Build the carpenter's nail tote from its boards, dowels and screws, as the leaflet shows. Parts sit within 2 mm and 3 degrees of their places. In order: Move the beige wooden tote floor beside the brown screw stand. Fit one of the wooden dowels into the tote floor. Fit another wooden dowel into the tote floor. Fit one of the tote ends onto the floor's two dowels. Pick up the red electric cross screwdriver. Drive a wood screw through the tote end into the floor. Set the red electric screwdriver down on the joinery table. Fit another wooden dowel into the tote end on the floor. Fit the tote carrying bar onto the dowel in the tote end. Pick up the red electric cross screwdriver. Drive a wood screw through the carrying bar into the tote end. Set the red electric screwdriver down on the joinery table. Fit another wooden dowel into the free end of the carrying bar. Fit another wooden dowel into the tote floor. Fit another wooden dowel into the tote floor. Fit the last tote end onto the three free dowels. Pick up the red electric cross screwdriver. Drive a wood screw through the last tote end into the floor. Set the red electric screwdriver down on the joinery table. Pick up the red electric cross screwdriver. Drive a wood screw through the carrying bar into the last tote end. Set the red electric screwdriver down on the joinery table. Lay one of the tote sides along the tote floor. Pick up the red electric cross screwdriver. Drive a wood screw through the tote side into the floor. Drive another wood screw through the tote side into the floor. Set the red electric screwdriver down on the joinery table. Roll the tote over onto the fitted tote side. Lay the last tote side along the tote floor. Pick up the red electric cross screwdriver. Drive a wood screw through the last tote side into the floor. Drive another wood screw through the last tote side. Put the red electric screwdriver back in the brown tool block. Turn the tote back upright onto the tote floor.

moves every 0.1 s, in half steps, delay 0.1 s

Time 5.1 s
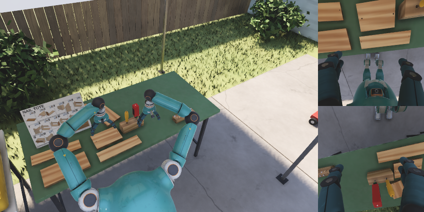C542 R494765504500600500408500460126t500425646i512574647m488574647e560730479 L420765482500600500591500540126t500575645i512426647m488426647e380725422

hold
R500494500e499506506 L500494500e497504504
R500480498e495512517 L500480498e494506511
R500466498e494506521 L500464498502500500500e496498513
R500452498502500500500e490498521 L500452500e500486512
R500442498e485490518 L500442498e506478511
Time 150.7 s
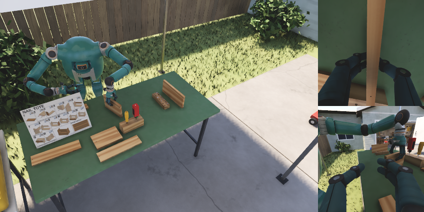C542 R339786614595500532532500405028t500477646i512522647m488522647e223796638 L414808592500600501565499576011t500517645i512488647m488488647e442756660

L500482500
L500468502
L496460510
L490460521
L480462543e521478522
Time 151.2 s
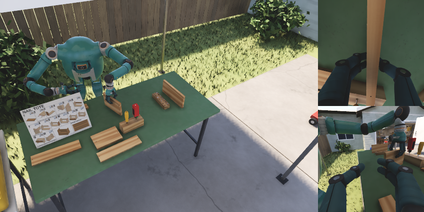C542 R339786614595500532532500405028t500477646i512522647m488522647e223796638 L413801594500600501565499576011t500517645i512488647m488488647e443753661

L470470568
L465470583
L464472589
L462468591
L460470591
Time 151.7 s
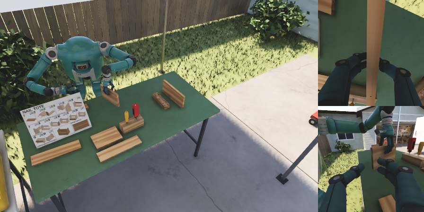C542 R339787614595500532532500405028t500477646i512522647m488522647e223796638 L403793615501600501565499576011t500517645i512488647m488488647e451749670

L462470589
L466472581e516476525
L473478564
L480486543
L490492521
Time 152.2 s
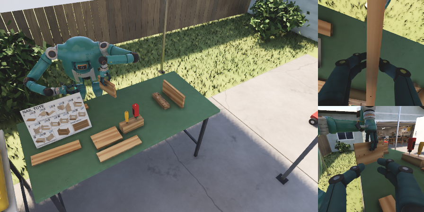C542 R339786614595500532532500405028t500477646i512522647m488522647e223796638 L395787634501600501565499576011t500517645i512488647m488488647e454744676

hold
L500498500
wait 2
B500501500
Lt500471484m500524487 B500502501
B499504501
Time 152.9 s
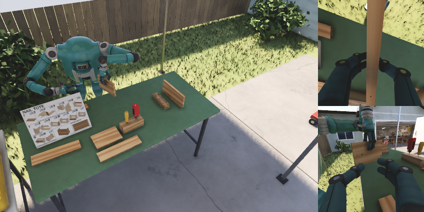C542 R340786614595500532532500405028t500477646i512522647m488522647e223796638 L395786635500600501565499576011t500517645i512488647m488488647e455744676

B499506501
B499508501
B499509502
B498511503
B498512503
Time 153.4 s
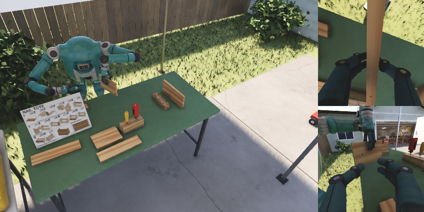C542 R344787616595500532532500405028t500477646i512522647m488522647e228796639 L399786637500600501564499577011t500517645i512488647m488488647e459744679

B498514503
B498516504
B497517504
B497518504
B497520505
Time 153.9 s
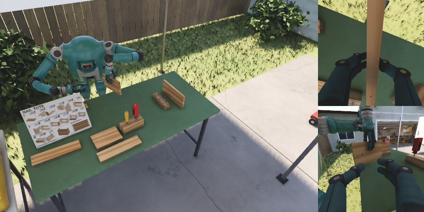C542 R353787619594500534534500406028t500477646i512522647m488522647e237796641 L408786641500600501563499578011t500517645i512488647m488488647e467744684

B497522505
B497523505
B496524505
B496526506
B496527507
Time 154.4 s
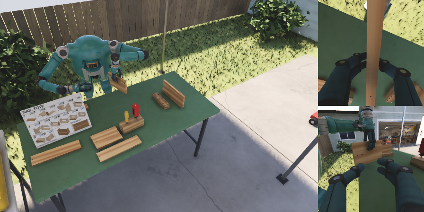C542 R366787625593500536536500407028t500477646i512522647m488522647e250796645 L421786648500600501562499579011t500517645i512488647m488488647e480744692

B496528507
B496530507
B495531507
B495532507
B495533507
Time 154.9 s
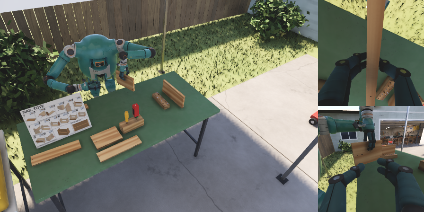C542 R384787632592500538538500408028t500477646i512522647m488522647e268796649 L438786657500600501559499580011t500517645i512488647m488488647e496744703

B495534508
B495535508
B495535508
B494536508
B494537509
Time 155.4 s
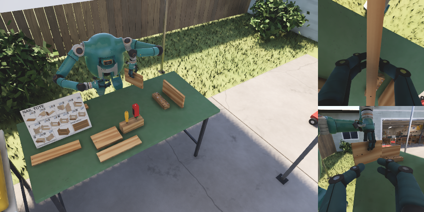C542 R404787642591500541541500409028t500477646i512522647m488522647e287796655 L457786668500600501557499582011t500517645i512488647m488488647e514744716

B494538509
B494539509
B494539509
B494540509
B494540509
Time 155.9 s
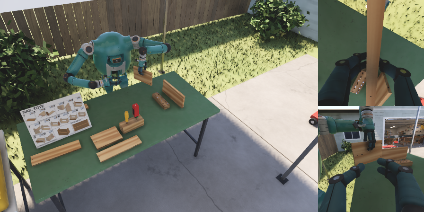C542 R426787653590500544544500410028t500477646i512522647m488522647e309796663 L478786681500600501554499584011t500517645i512488647m488488647e533744731

B494540509
B494541510
B494541510
B493541509
B493541509
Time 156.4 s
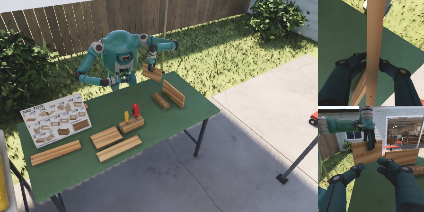C542 R448787666588500547547500412028t500477646i512522647m488522647e332796671 L500786696500600501551499586011t500517645i512488647m488488647e553744748

B494541510
B494541510
B494541509
B494541509
Lt500471485m500525486 B494541509
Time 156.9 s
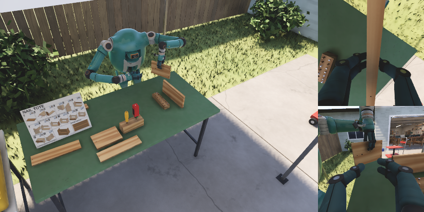C542 R471787679587500550550500413028t500477646i512522647m488522647e354796681 L521786711500600501548499588011t500517645i512488647m488488647e573744765

B493540510
B493540510
B494539509
B494539508
B494538509
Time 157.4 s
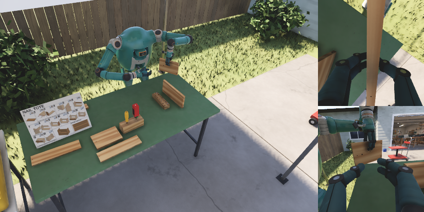C542 R492786694585500553553500415028t500477646i512522647m488522647e375796691 L541786727500600501545499589011t500517645i512488647m488489646e591744782

B494538509
B495537509
B495536508
B495535508
B495535508
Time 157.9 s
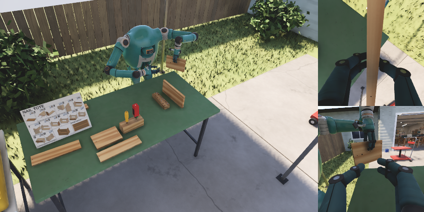C542 R512787707583500556556500417028t500477646i512522647m488522647e395796700 L560786742500600501542499591011t500517645i512488647m488489646e607744799

B495534508
B495532507
B495531507
B495530507
B495529507
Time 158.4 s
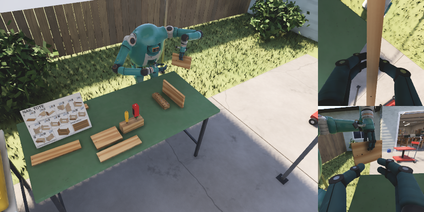C542 R528787720581500558558500419028t500477646i512522647m488522647e411796709 L575786756500600501539499592011t500517645i512488647m488489646e621744814

B496528506
B496527506
B496525506
B497524506
B497522505
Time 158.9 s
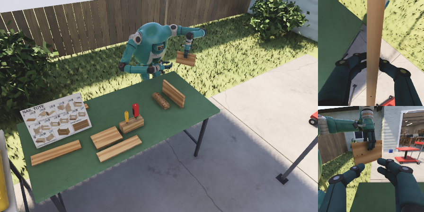C542 R542787731580500560560500420028t500477646i512522647m488522647e425796717 L588786768500600501537499593011t500517645i512488647m488489646e632744827

B497521505
B497520504
B497518504
B497516504
B498515504
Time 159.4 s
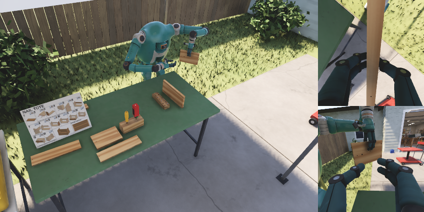C542 R552786739579500561561500421028t500477646i512522647m488522647e434796723 L597786777500600501536499593011t500517645i512488647m488489646e640744836

B498513503
B498512502
B499510502
B499508502
B499507502
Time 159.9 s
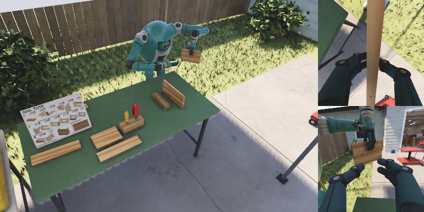C542 R557786744578500562562500422028t500477646i512522647m488522647e440796726 L602786782500600501535499594011t500517645i512488647m488489646e644744841

B499505501
B499503501
B500502501
B500502499
B500503495
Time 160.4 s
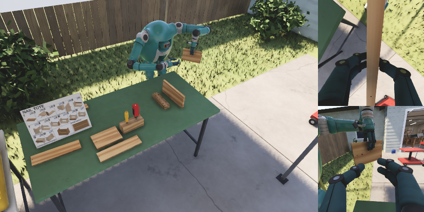C542 R559786745578500563563500422028t500477646i512522647m488522647e442796728 L604786784500600501534499594011t500517645i512488647m488489646e646744843

B500505491
B500508487
B500511482
B500513477
B501516473
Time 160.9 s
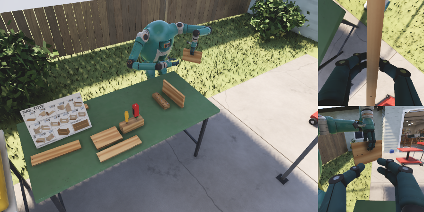C542 R558787745581500559559500419028t500477646i512522647m488522647e439796734 L605786781500600501539499592011t500517645i512488647m488489646e650744837

B501518470
B501520466
B501523462
B501525458
B501527454
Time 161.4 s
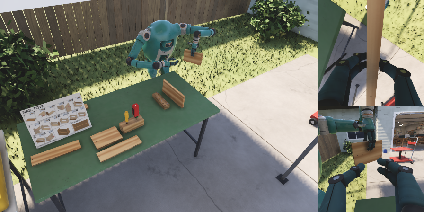C542 R555786745588500548548500412028t500477646i512522647m488522647e436796750 L606786775500600501550499587011t500517645i512488647m488489646e658744824

B501529451
B501531448
B502532445
Lt500472486i500526487 B502534442
B502535440
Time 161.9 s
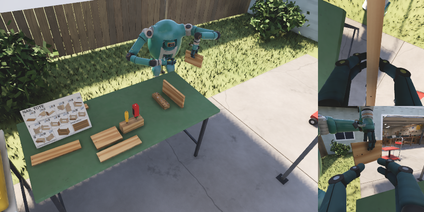C542 R551786745595500530530500405028t500477646i512522647m488522647e435796774 L607786765500600501566499575011t500517645i512488647m488489646e668744802

B502536439
B502537437
B502538435
B502539434
B502540433
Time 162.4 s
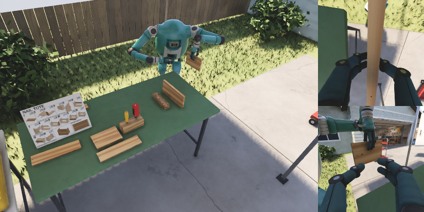C542 R546786747600500507507500400028t500477646i512522647m488522647e440796802 L605786753501600501582499557011t500517645i512488647m488489646e673744774

B503540432
B503540432
B503540432
B502540433
B502540433
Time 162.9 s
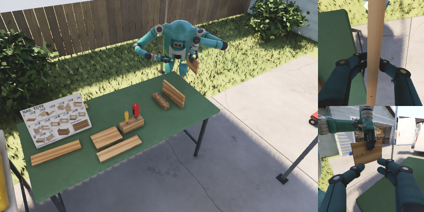C542 R541786749598500481481500402028t500477646i512522647m488522647e453796830 L599786740501600501594499535011t500517645i512488647m488489646e671744744

B502539434
B502538435
B502538436
B502537438
B502535441
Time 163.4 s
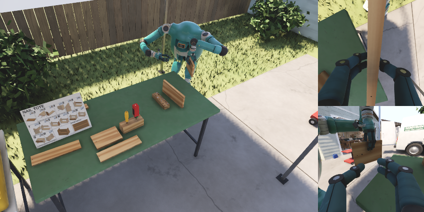C542 R537786754591500458458500409028t500477646i512522647m488522647e471796853 L592786730501600501599499511011t500517645i512488647m488489646e662744717

B502534443
B502532445
B502531448
B501529451
B501527454
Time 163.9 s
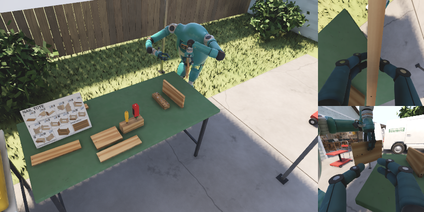C542 R535786757580500440440500420028t500477646i512522647m488522647e490796868 L583786723501600500599499490011t500517645i512488647m488489646e649744696

B501525458
B501522462
B501520466
B500518469
B500516473
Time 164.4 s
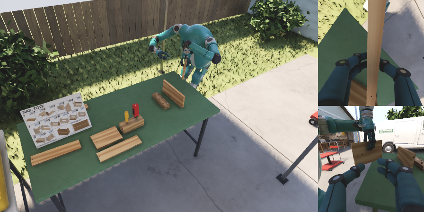C542 R533787760570500429429500430028t500477646i512522647m488522647e505796876 L576786720501600500597499475011t500517645i512488647m488489646e638744683

B500513478
B500511482
B500508486
B500505491
B500503496
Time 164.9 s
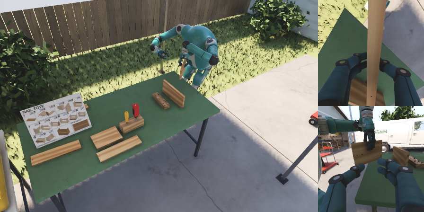C542 R533787762565500424424500435028t500477646i512522647m488522647e512796879 L573786718501600500595499468011t500517645i512488647m488489646e633744678

hold
B502503500
B503507500
B504511500
B505514500
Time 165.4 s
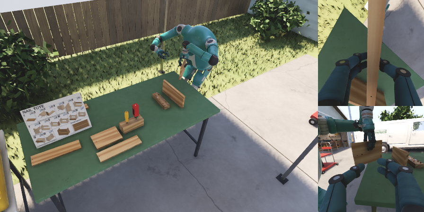C542 R533787760564500424424500436028t500477646i512522647m488522647e513796877 L573786716501600500595499468011t500517645i512488647m488489646e634744675

B506517500
B508521500
B509524500
B510526500
B510528500
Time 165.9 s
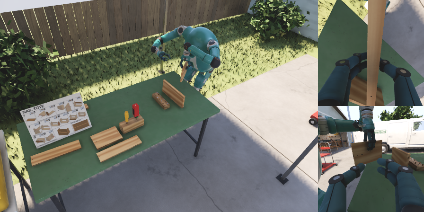C542 R537787749565500424424500435028t500477646i512522647m488522647e517796865 L576786705501600500595499468011t500517645i512488647m488489646e637744663

B511531500
B512533500
B513535500
B514536500
B514537500
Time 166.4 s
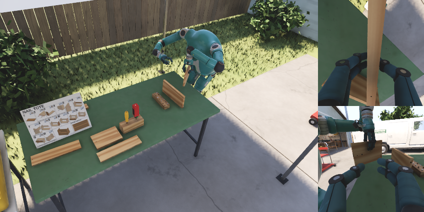C542 R542787731565500424424500435028t500477646i512522647m488522647e522796846 L582786687501600500595499468011t500517645i512488647m488489646e642744645

B514538500
B514539500
B515539500
B515539500
B515539500
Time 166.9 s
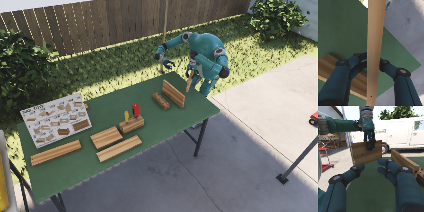C542 R548786709565500424424500435028t500477646i512522647m488522647e528796824 L588786665501600500595499468011t500517645i512488647m488489646e648744623

B514538500
B513537500
B513535500
B513534500
B512532500
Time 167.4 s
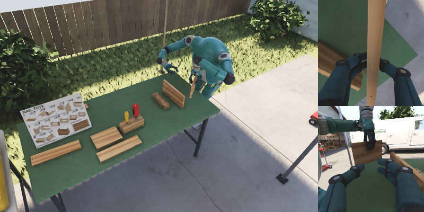C542 R554786689565500424424500435028t500477646i512522647m488522647e533796804 L593786645501600500595499468011t500517645i512488647m488489646e654744603

B511530500
B511528500
B510526499
B508522499
B507519500
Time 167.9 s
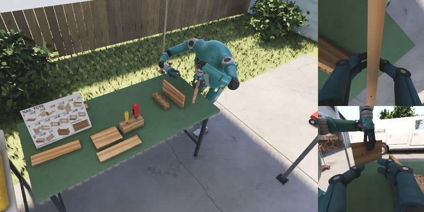C542 R558787673564500423423500436028t500477646i512522647m488522647e538796789 L597786629501600500595499468011t500517645i512488647m488489646e658744588

B506516501
B505513500
B503509500
B502506500
hold
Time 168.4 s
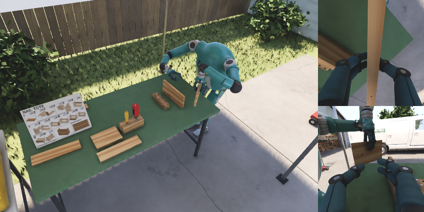C542 R560787665564500424424500436028t500477646i512522647m488522647e539796783 L600786621501600500595499468011t500517645i512488647m488489646e660744581

hold
hold
R485498495t500493500i500507500m500506500
R467496488500502500500t500489500i500511500m500511500
R446494481500504500500
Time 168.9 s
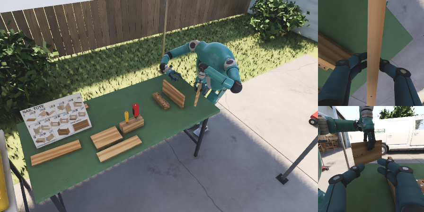C542 R558786665564500423423500436034t500474646i512525647m488525647e539796781 L600786621501600500595499468011t500517645i512488647m488489646e660744581

R431494476500504500500
R425492473500504500500
R429492474500504500500
R445494478500504500500
R462496485e489488482
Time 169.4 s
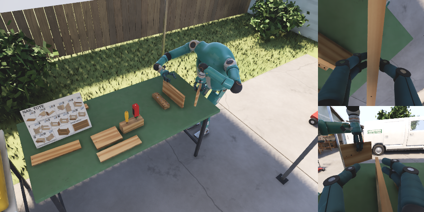C542 R540784658562500421421500438050t500466646i512533647m488533647e535794771 L600786621501600500595499468011t500517645i512488647m488489646e660744581

R481498495
hold
R500500500
hold
R500502500
R502518500500502500500
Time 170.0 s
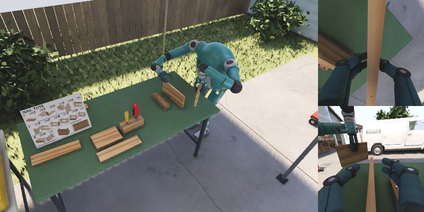C542 R536784656561500421421500439050t500466646i512533647m488533647e534793770 L600786621501600500595499468011t500517645i512488647m488489646e660744581

R502536500
R502550500
R502556500
R502556500
R502554500
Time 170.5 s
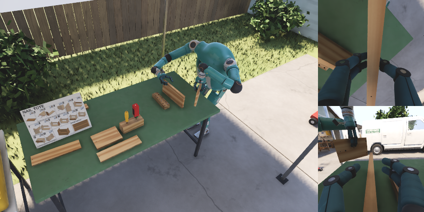C542 R537795656561500420420500439050t500466646i512533647m488533647e538799769 L600786621501600500595499468011t500517645i512488647m488489646e660744581

R502550500
R502548500e511512496
R500548502
R500544500
R505530495
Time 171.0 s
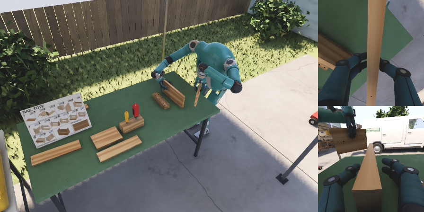C542 R537809656560500420420500440050t500466646i512533647m488533647e541803766 L600786621501600500595499468011t500517645i512488647m488489646e660744581

R506512491
hold
R500500498
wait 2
Rt500509500i500491500m500491500
Rt500505499i500496499m500496499
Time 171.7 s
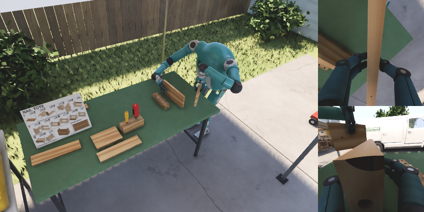C542 R537812655560500420420500440050t500466646i512533647m488533647e541804765 L600786621501600500595499468011t500517645i512488647m488489646e660744581

Rt500519494i500485496m500485496
Rt500506500i500495500m500494500
Ri500497501
Rt500502500i500498500m500497500
Rt500519492i500485495m500485495
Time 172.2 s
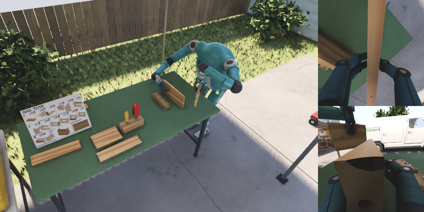C542 R537811655560500420420500440028t500478645i512523646m488522647e541804765 L600786621501600500595499468011t500517645i512488647m488489646e660744581

Rt500499500i500499500m500500501
Rt500493503m500504502
Rt500490504i500506503m500506502
Ri500503501m500503500
Rt500499500m500501500
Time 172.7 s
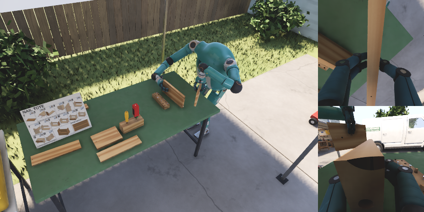C542 R537811655560500420420500440028t500477646i512522647m488522647e541804765 L600786621501600500595499468011t500517645i512488647m488489646e660744581

hold
hold
hold
hold
hold
